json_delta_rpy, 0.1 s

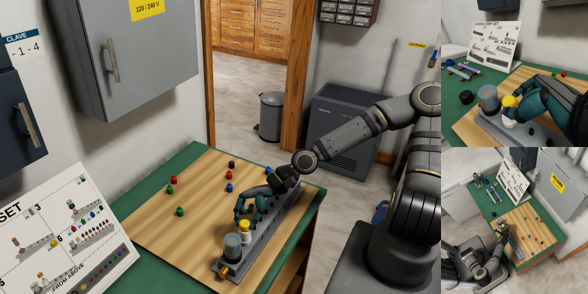R 402 116 935, -13 67 -73, 99 16 -3, 11, tips 15 23 104, 14 55 105, 5 38 53. Base. Camera 113 639 1579, 47 -68 -57, -83 -55 -2

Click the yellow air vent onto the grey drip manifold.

{"arm": {"grip": 0.00}}
